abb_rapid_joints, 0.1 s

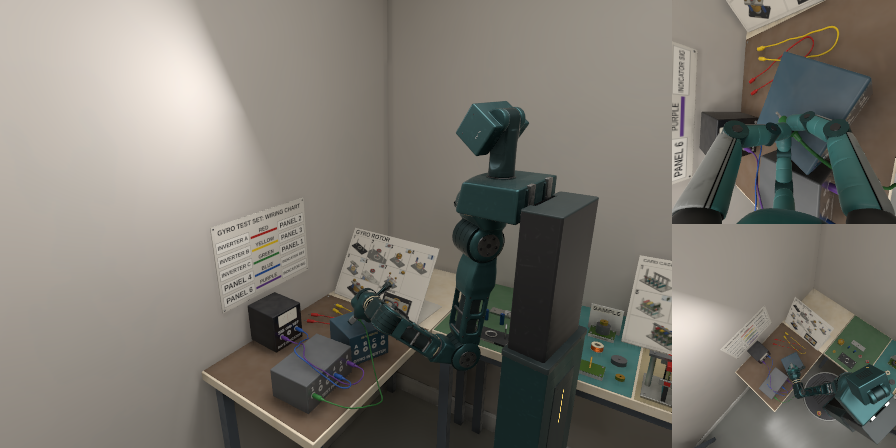R joints -59 -1 130 -83 -87 -130, 408 133 157, 67 -29 -68, -63 27 -73, 0, tips 0 1 142, 11 6 149, -10 6 149. Torso joints 632. Base. Camera -456 961 867, 72 -62 -31, -67 -75 -4
MoveAbsJ [-59.5,-0.7,130.3,-83.2,-86.7,-130.2], vmax, fine, tool0;
g_MoveTo 0.0;
Set_thumb [0.0,0.8,142.1];
Set_index [10.5,6.1,149.1];
Set_middle [-10.3,6.0,149.1];
Set_torso [632.1];
Set_base [0.0,0.0,0.0];

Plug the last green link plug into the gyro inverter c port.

MoveAbsJ [-61.1,-1.7,131.4,-83.9,-87.5,-130.2], vmax, fine, tool0;
g_MoveTo 22.1;
Set_thumb [0.0,7.2,137.9];
Set_index [-23.5,-9.9,119.1];
Set_middle [23.7,-11.0,118.1];
